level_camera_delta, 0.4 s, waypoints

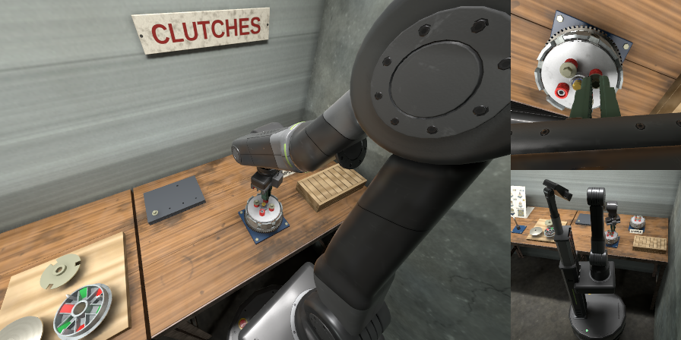R 37 506 391, 0 100 0, 57 0 82, 9. Base. Head 50 45. Camera 1476, 0 71 71, 100 0 0

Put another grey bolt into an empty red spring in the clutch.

R499500500500602501491 B500500500
